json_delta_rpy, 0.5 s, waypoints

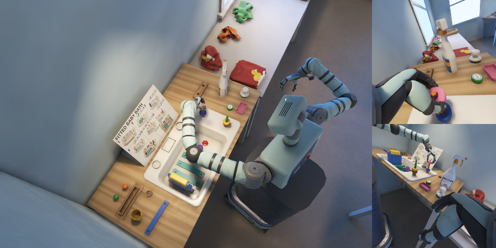R 267 -428 209, -21 38 -90, 87 50 0, 56, tips 13 5 105, 18 73 105, 4 73 106. L 587 24 215, -30 -31 -90, -71 71 -1, 34, tips 13 -16 104, 17 -60 105, 3 -64 106. Base. Camera -4 644 1597, 37 -29 -88, -72 -69 -8

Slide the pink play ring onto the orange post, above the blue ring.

{"right": {"position": {"x": 0.1, "y": -0.1, "z": -0.1}, "grip": 0.70, "thumb": {"thumb_x": 0.0, "thumb_y": -0.1, "thumb_z": -0.5}, "index": {"index_x": 0.0, "index_y": 0.2, "index_z": 0.0}}, "left": {"position": {"x": 0.0, "y": -0.2, "z": -9.8}, "grip": 0.24, "thumb": {"thumb_x": 0.1, "thumb_y": -10.9, "thumb_z": -2.0}, "index": {"index_x": -0.3, "index_y": 3.8, "index_z": -0.3}, "middle": {"middle_x": 0.6, "middle_y": 6.4, "middle_z": -1.4}}}
